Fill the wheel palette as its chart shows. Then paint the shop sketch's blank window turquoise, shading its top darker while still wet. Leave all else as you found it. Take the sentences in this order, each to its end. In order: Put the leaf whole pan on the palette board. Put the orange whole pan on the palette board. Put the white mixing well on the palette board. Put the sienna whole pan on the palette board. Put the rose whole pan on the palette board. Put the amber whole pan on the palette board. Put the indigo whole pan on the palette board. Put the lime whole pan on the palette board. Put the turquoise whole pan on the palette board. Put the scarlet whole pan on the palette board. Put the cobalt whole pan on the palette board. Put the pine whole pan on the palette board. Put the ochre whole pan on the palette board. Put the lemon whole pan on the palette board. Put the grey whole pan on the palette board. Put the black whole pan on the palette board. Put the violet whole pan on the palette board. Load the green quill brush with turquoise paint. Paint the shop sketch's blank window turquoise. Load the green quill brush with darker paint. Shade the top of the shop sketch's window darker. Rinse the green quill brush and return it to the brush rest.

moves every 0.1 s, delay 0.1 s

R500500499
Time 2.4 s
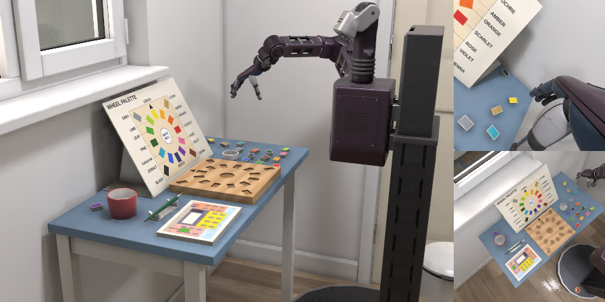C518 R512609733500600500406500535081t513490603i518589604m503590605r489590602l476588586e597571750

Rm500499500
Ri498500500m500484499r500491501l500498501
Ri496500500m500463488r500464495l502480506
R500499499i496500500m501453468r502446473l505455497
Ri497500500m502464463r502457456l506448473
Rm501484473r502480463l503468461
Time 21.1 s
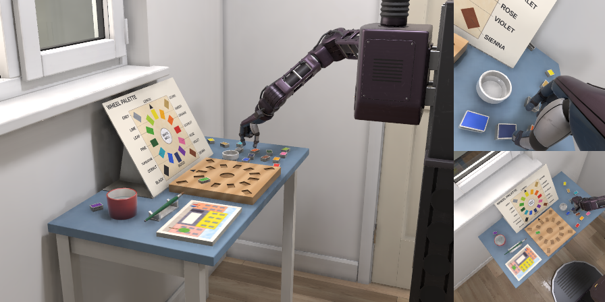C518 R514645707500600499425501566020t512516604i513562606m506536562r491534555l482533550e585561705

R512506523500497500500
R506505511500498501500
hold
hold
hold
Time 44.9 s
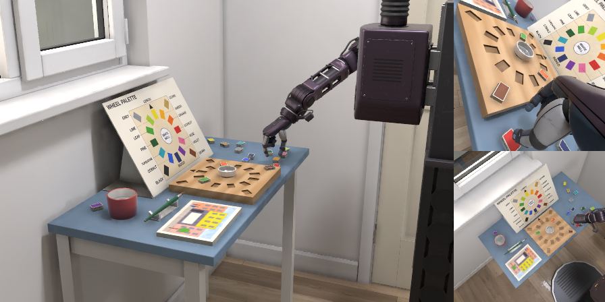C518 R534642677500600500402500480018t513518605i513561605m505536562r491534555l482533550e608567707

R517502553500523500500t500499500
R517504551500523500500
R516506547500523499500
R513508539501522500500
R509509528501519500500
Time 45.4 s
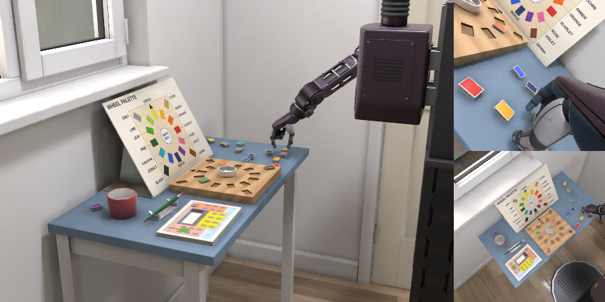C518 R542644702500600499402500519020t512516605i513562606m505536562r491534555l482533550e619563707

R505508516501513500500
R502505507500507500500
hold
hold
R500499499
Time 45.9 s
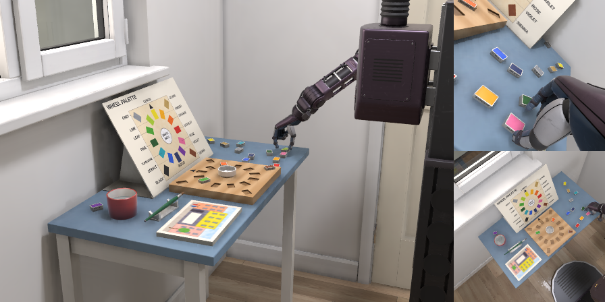C518 R544647709500600500406500535020t512516605i513562606m505536562r491534555l482533550e620564707

R500500499
R500505499
R500511499
R500514499
R500513499
R500509498
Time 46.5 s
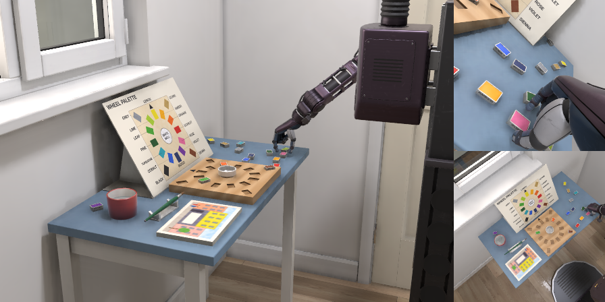C518 R544651709500600500406500535020t512516605i513562606m505536562r491534555l482533550e619566707

hold
hold
Rt500505500i500495500
Rt500509500i500491500
Rt501507499i501493499l500500499
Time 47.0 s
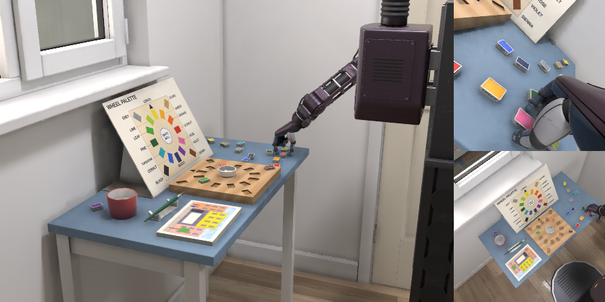C518 R544653708500600500406500535017t513519605i513560606m505536562r491534555l482533550e618567706

Rt500506500i500493500l501500500
Rt500504500i500495500
Rt500501499i500497499
Rt500506498i501494497m500500499r500500499l500500499
Rt501510496i502490496m500500497r500500497l500500498
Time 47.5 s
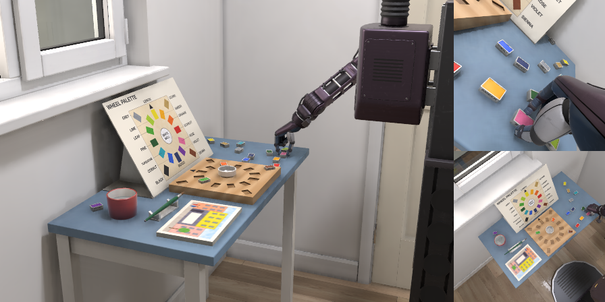C518 R544653708500600500406500535009t513524605i513553606m505536562r492534555l483533550e618567706

Rt501512497
Ri501490497m500500497l500500498
Rm500500497r500500498l500500498
Rr500500498
Rm500500497r500500498l501500498
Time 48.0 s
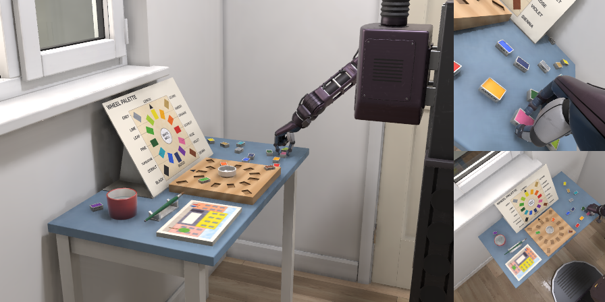C518 R544653708500600500406500535007t513525604i513553605m506537557r492534552l482533547e618567706

hold
R499497499m500500497r500500498l500501498
R498491497
R494484491501503500500
R487478480500508500500m500501499r500501498l500501499e494494502
R479477468500512499500e484501502
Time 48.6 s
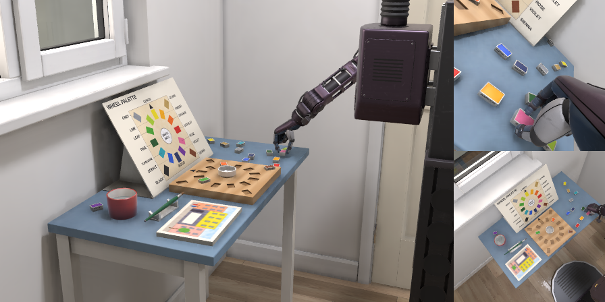C518 R543650707500600500407500536007t513525604i513553605m506537554r492534549l482534544e619566707

R470478456500513499500e472509502
R465482448500514500500
R462486443500514500500
R464492445500514500500r500501499l500500499
R471497454501511500500
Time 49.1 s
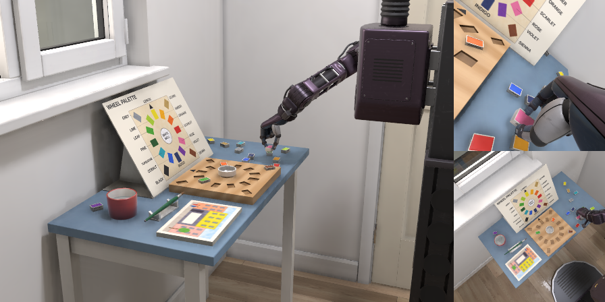C518 R529640685500600499417500556007t513525604i513553605m506537553r492535548l482535543e602572706

R476501461500509500500e448508486
R478503464500509499500e436481487
R479506467500511499500e425462481
R481509473501513499500e430464473
R486511481501512500500e450479474
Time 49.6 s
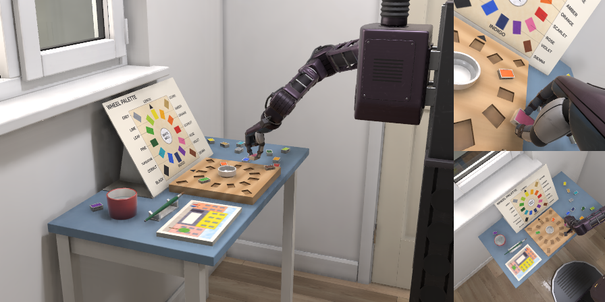C518 R516641665500600499428501570007t513525604i513553605m506537553r492535547l482535543e572571698

R493511489501509500500e471493481
R498508495500505500500e487498491
hold
hold
hold
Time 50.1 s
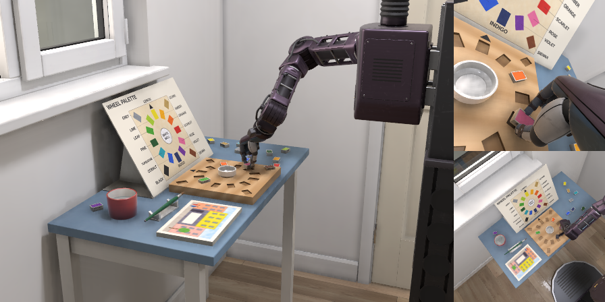C518 R512646660500600500438500579007t513525604i513553605m506537553r492535547l482535543e557565690

hold
hold
hold
R501500498
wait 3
R500500499
R499501500e497497498
R499503500e496495498
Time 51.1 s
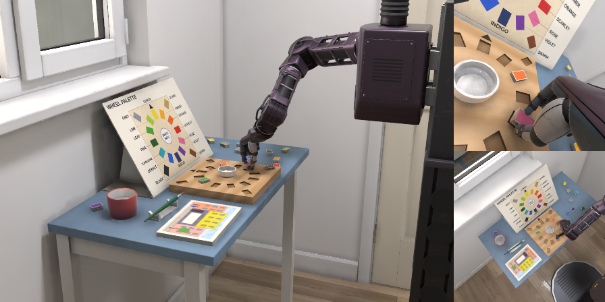C518 R513646660500600500438500579007t513525604i513553605m506537553r492535547l482535543e557566690

R500504499e496498497
R501505499e497501497
R501504499e498501498
Re498500498
R500500499
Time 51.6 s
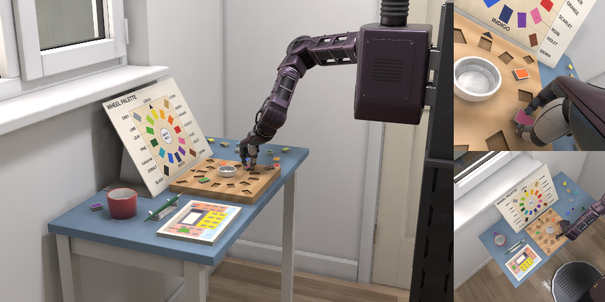C518 R512648660500600500438500579007t513525604i513553605m506537553r492535547l482535543e556565688

hold
hold
Rt500505499i501495499
Rt500501500i500499500
Rt500498500i500502500
Rt500496500i500504500
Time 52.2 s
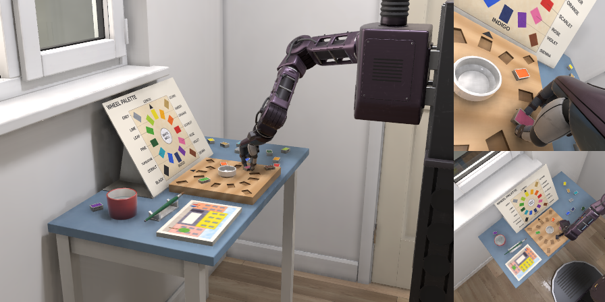C518 R512648660500600500438500579008t513524604i513553605m506537553r492535547l482535543e555565688

Rt500494500i500506500m500500502r500500501l500500501
Rt500494500i500507500m500500505r500499505l501499504
Rt500495500i500507500m500499506r500499504l500499503
Rt500498500i500505500m500499506l501498503
Rm500500504r500500502l500499503
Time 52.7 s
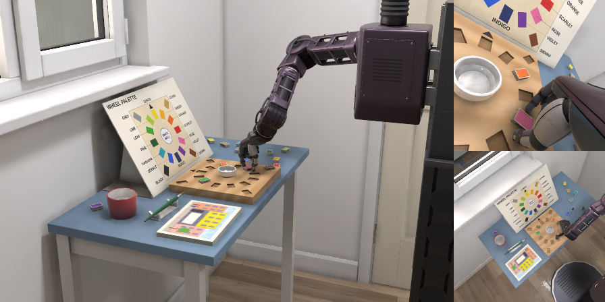C518 R512648660500600500438500579019t513517604i513561605m506537558r492534551l482534546e555565688

R500499499t500502500i500502500m500500503r500499505l500499504
R500495499t500507499i500495500m500500501r500500503
R500489499t501511498i501490499m500500498r499500500l500501499
R503486503t500497500i500500501m500500501r500500501l501500501
R509489511500499500500
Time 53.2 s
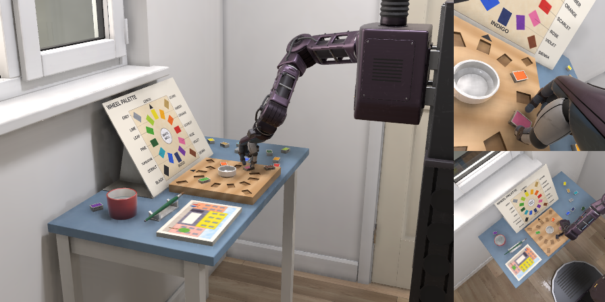C518 R512646660500600500438500579012t513523604i513558605m506537561r492534554l482533549e556564689

R518495524500494500500l500500501e525489520
R527500537500485500500i500502500e545488531
R533503544500479500500e565495536
R536505546500477500500e581505534
R535506544500476500500e583507525
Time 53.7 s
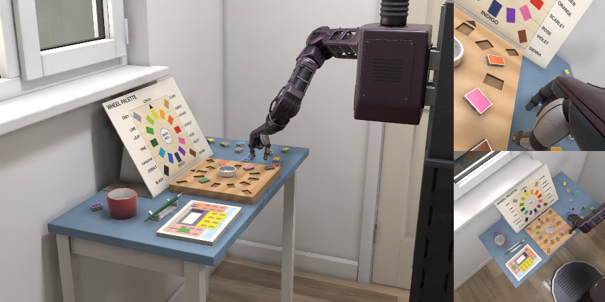C518 R523644676500600500423500564020t512517604i513562606m506537563r492534555l482533550e572559701

R532506542500476500500e578506515
R526505535500479500500e562502507
R520504526500482501500e544501502
R512502516500487501500e524499500
Re512499500
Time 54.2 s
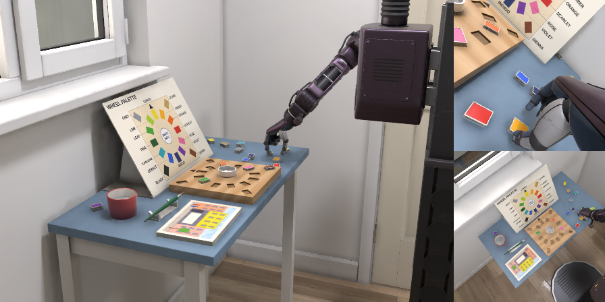C518 R536647694500600500406500533020t512516604i513562606m506537563r492534555l482533550e605561708

hold
hold
hold
R500507499
R500513500
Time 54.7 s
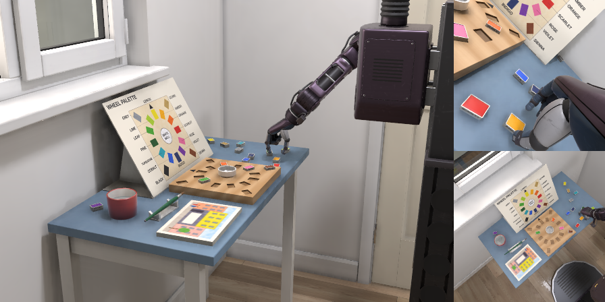C518 R537647695500600500405500530020t512516604i513562606m506537563r492534555l482533550e608561708

R500516499
R500513499
R500508499
hold
hold
